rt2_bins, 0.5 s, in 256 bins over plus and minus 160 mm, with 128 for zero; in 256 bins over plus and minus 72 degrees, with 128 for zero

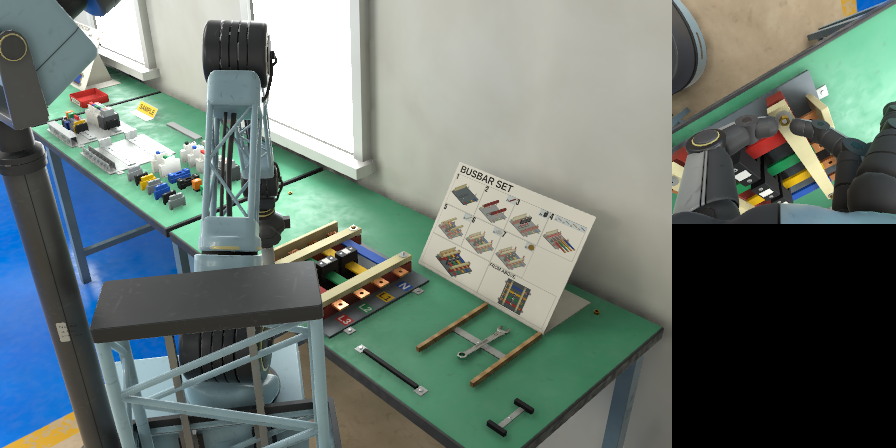R 673 -73 78, 20 0 -98, 98 5 20, 13, tips 0 -19 158, 30 125 157, 0 17 160, -30 125 156. Base. Camera -882 -93 1066, 86 -9 -49, -13 -99 -4

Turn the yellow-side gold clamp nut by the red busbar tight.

0 129 128 126 128 128 191 232 128 128 128 128 128 128 128 128 128 128 128 128 128 128 128
